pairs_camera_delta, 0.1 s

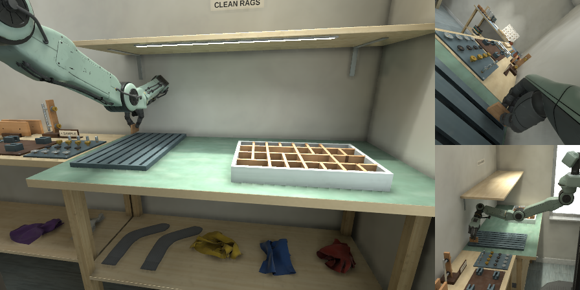R -434 -108 1177, -15 87 46, -98 -20 7, 4, tips 20 43 148, 31 67 150, 9 67 149, -13 45 71. Base. Camera 295, -2 -96 -28

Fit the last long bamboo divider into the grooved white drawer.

position x=+0 y=-17 z=-5 rotation rx=-0.1 ry=+0.0 rz=+0.0 grip=-4 thumb thumb_x=+1 thumb_y=+14 thumb_z=-4 index index_x=-1 index_y=-7 index_z=-2 middle middle_x=-1 middle_y=-7 middle_z=-3 ring ring_x=+0 ring_y=+0 ring_z=-1 | base forward=+0 left=+0 turn_left=+0.0
